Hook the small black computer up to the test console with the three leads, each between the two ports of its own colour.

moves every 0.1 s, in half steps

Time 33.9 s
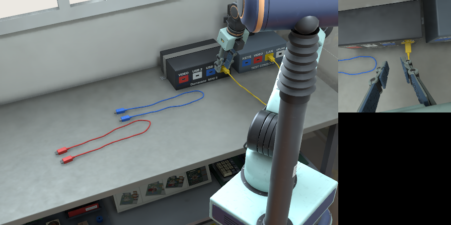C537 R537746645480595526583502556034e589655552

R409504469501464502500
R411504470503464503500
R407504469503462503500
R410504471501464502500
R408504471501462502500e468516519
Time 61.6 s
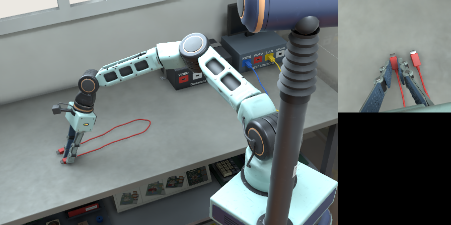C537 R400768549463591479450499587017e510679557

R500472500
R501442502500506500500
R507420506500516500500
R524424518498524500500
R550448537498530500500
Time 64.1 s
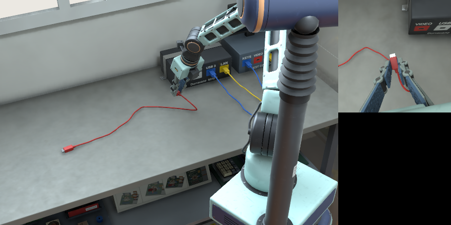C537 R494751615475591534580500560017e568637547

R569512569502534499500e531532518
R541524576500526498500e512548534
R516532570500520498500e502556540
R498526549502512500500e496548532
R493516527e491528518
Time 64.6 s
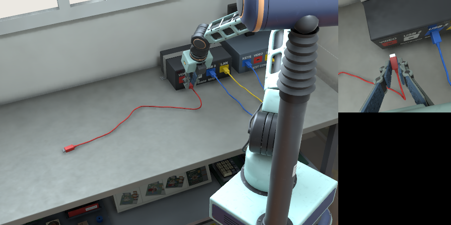C537 R506757634485591539593500537017e573649555

R495506511
hold
hold
R493500511
R486500521
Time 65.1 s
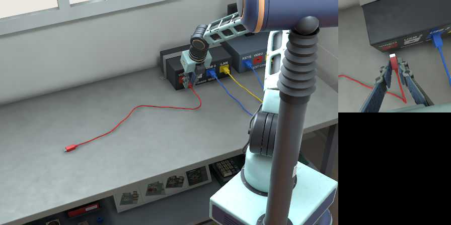C537 R505757637484590540593500537017e572651556

R486500523
R491500520
R494500517
R494500515
hold
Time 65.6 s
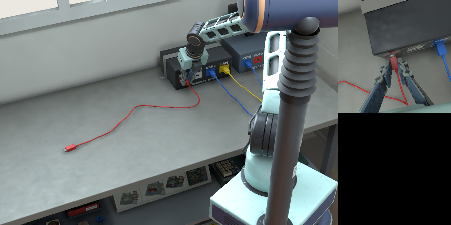C537 R503758641485591539593500537017e570655559

R495500511
hold
hold
R495500513
R491500518
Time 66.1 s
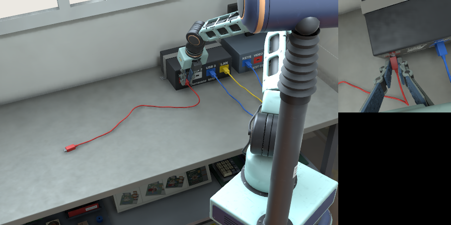C537 R503758641485591538593500537017e569656559

R490500522
R490500524
R490500524
hold
R495500511
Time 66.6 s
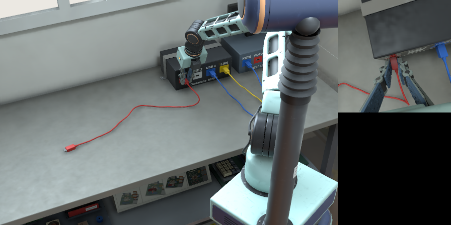C537 R503758642485591538593500537017e569657560

R497500505
R500500500
R500500498
R501500496
hold
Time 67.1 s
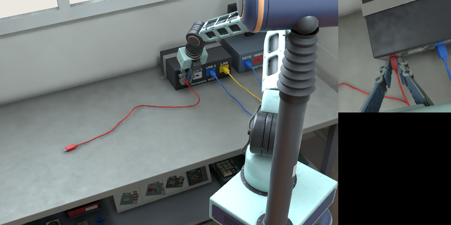C537 R503758642484590540593500537017e569655559

hold
R501500496498500500517
hold
hold
R500500500
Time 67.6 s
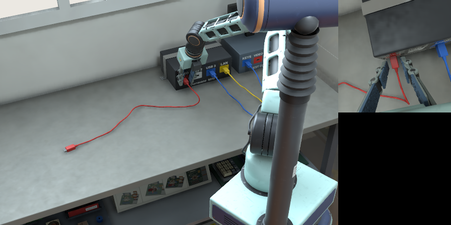C537 R503758642485591539593500537034e570655559

hold
hold
R501490496
R505472489
R510456469500496500500
R513446448500490500500
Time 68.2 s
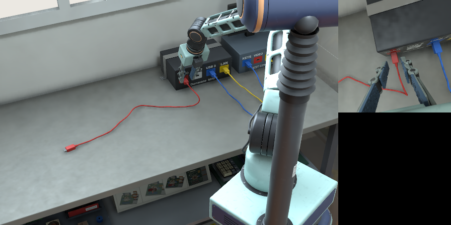C537 R504751637484591539592500539034e572651556

R495456437500482500500
R462474437500472500500
R436492443498464500500
R426502449498462500500
R424504450500462500500
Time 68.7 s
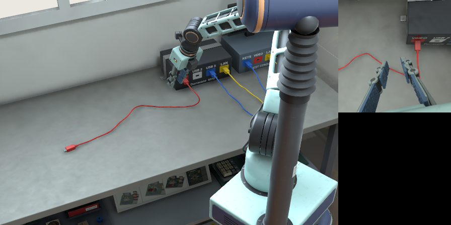C537 R491746621474591533577500564034e575646552

R423504452500464500500
R425502453498464501500
R425504454498464501500
R425504453500464500500
R424504450500464500500
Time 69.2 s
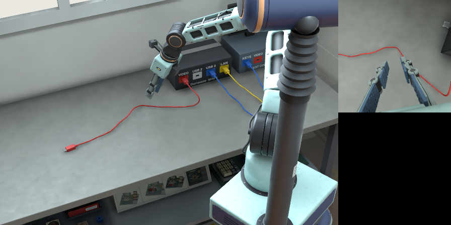C537 R470747608464591522551499586034e570652557

R426502451500464502500
R425502453500464502500
R425502453500464500500
R426504451500462500500
R423502452500462502500
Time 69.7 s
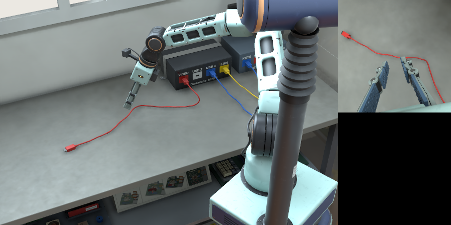C537 R449748595459591508519500598034e560660562

R425504453500464502500
R425504453500464500500
R425504453500464500500
R426502451500464500500e430522501
R426502451500464500500e427514494
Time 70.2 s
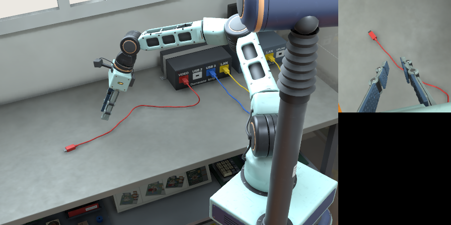C537 R429748582459591493484500599034e543669565

R425502453500464502500e426520492
R425504453500464502500e420524488
R431506456500466500500e420518480
R433510456500468500500
R445516466501474502500
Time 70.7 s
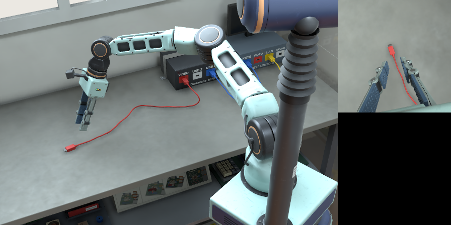C537 R409750570463591480453501588034e521675561

R465526477501482502500
R486522490502492500500e477508492
R495510497500498500500e491498496
Re496498499
hold
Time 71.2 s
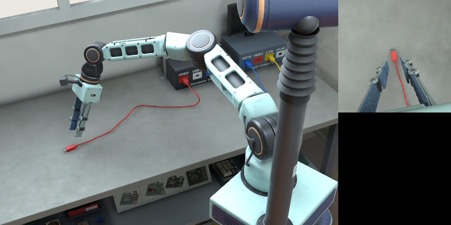C537 R406754568464591478448500586034e514678559

hold
hold
hold
R501500502
hold
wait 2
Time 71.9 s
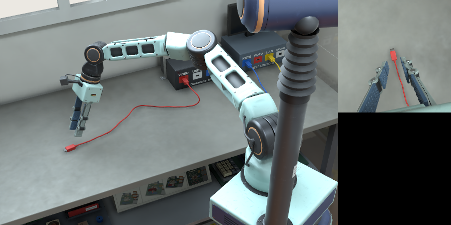C537 R406754568464591478448500586034e515678559

R493518494
R486536488
R480552483e478514490
R480556483e476512488
R483548485e478516490
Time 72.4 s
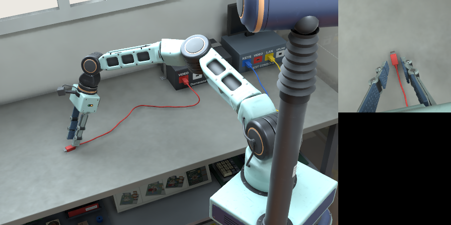C537 R402764565464591478448500586034e510682558

R486536490
R492516498
hold
hold
R500506498500500500490
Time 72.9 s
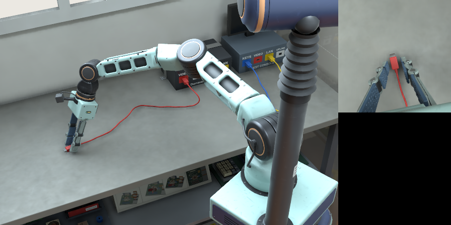C537 R400768564464591478448500586034e508684557

R500506498500500500490
R498506500500500500490
R498504500498500500475
R500504500
R500504498
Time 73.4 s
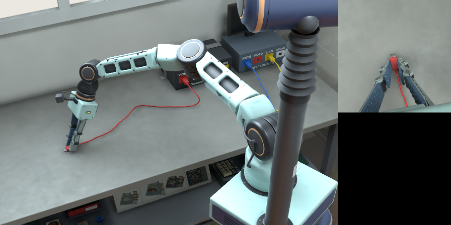C537 R400768564464591478448500586017e508684557

hold
hold
R500492498
R500472498
R504442501500506500500
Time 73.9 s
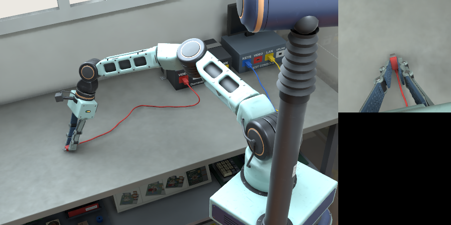C537 R400767564464591478448500586017e508683557

R511418507500512500500
R531424518500516500500
R562452532500522500500
R588476545500524500500
R597492549498524500500
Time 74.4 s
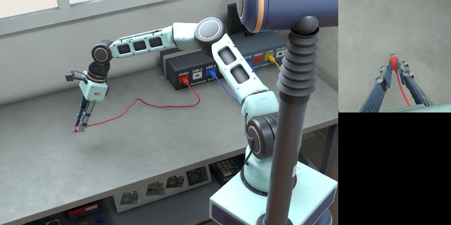C537 R413750570460591486464499593017e524667560

R595500548499524498500
R595502548499524498500
R597500551500524498500
R599500551500524500500
R595500548498524500500e575468490
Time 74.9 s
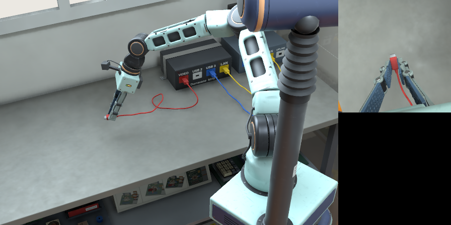C537 R439750583458591495487499599017e547658562

R597502549498524500500
R597502549500524498500
R597500549500524498500
R595500548500524500500
R597502551498526500500
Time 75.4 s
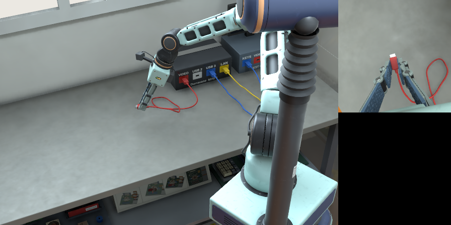C537 R466750597458590505510500599017e567651557

R595500548498524500500
R597500551500524498500
R595502548500524498500
R597502549500524498500
R595500548500524500500
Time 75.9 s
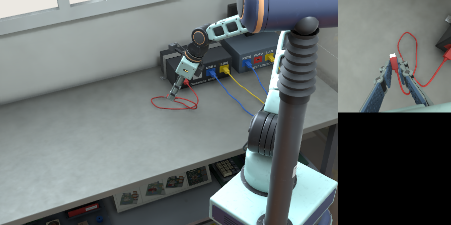C537 R493751610460591514533500595017e582648551

R595500550500524500500
R595502550500526500500
R597502549500526498500
R597500549500524498500e529496483
R595500548500524500500e526500486
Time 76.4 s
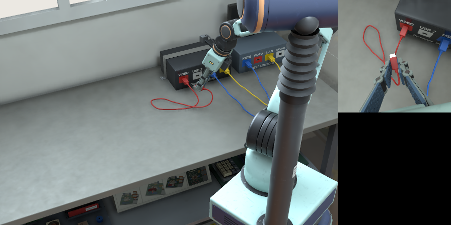C537 R519751623464591522554500584017e593648546

R597502551500526500500
R595502548500524498500
R597500551502524499500
R597500551502526499500
R595500548500524500500
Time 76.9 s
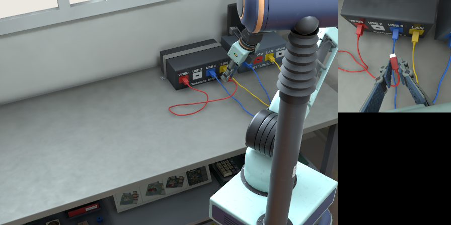C537 R546751637471591531572500569017e600651543

R595500548500524500500
R597500549500526498500
R597502549500526498500
R595502550500524498500
R594502552502524499500
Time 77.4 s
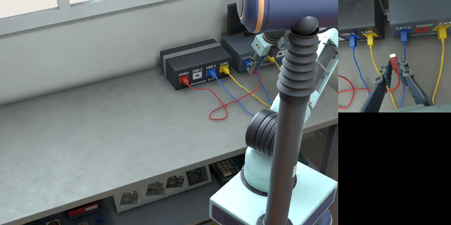C537 R572751650478591536586500551017e604657544

R580510561502524499500
R552524571500520498500
R522532567500514498500
R500528549502508499500
R493516529502504499500
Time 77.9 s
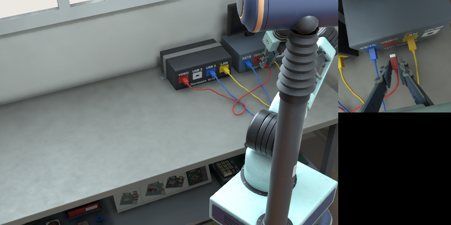C537 R585757665484591539593500537017e599671553

R495506513
hold
R498500500
hold
hold
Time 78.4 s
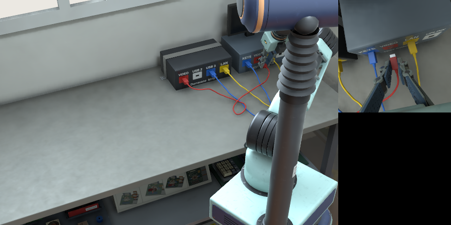C537 R584758667485591539593500537017e598672554

R495500513
R490500524
R490500524
R491500518
R494498517
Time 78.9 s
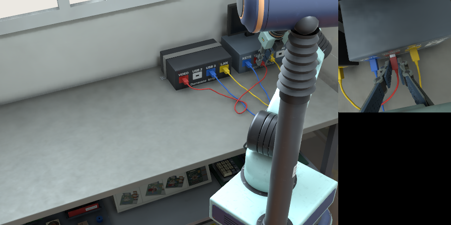C537 R583758672485591539593500537017e593677558

R494500517
R494500515
hold
hold
R494502515
R491502520
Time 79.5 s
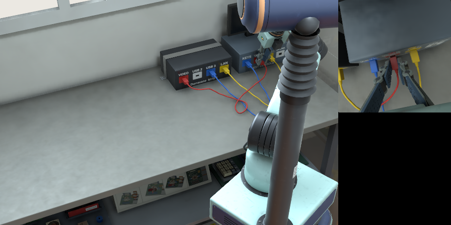C537 R582757672485591538593500537017e591679560

R490502522
R490502524
R491502520
hold
R495502513
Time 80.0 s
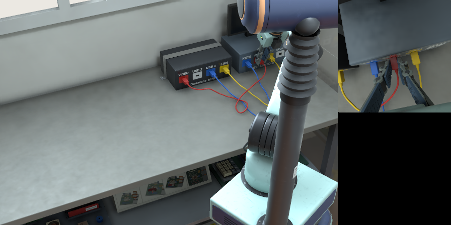C537 R582757674485592537593500536017e588681561

R496502507
R500502502
R500500498
hold
hold
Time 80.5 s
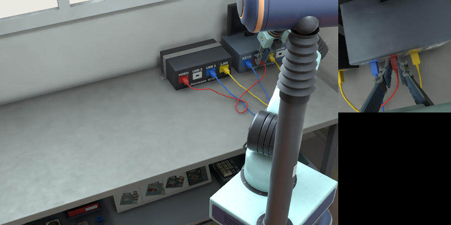C537 R582758674485591539593500537017e591679559

R499500498500500500517
hold
R500500498
hold
R500498500
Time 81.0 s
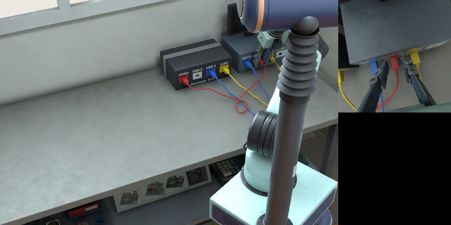C537 R582758673485591539593500536034e592678559

R502482492
R507464481
R518448459e533434465
R525440440
R532432430
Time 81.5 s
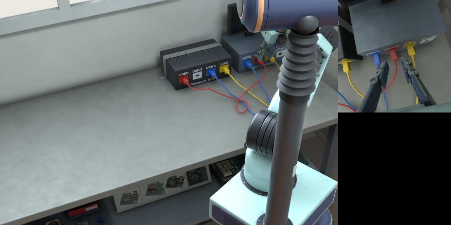C537 R585747665485591540593499536034e598665551

R528430429
R527432434
R523436440
R517450455
R512466470
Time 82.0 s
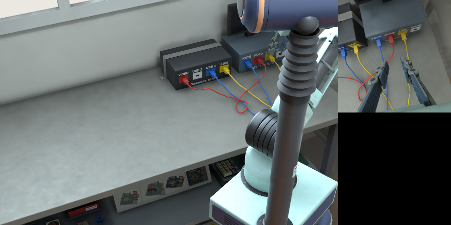C537 R592730648485590540593499536034e606648535

R506486485498500501500
R501496496
hold
hold
hold
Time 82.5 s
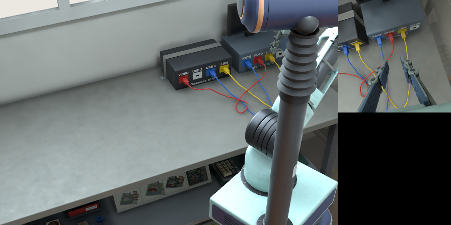C537 R592728646485591539593500536034e607646533

hold
hold
hold
hold
hold
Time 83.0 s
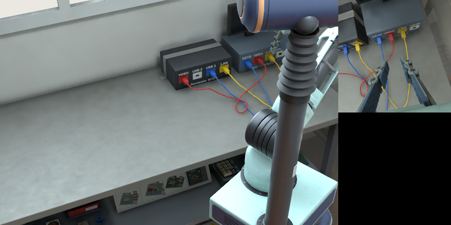C537 R592728646485591539593500536034e607646533

done
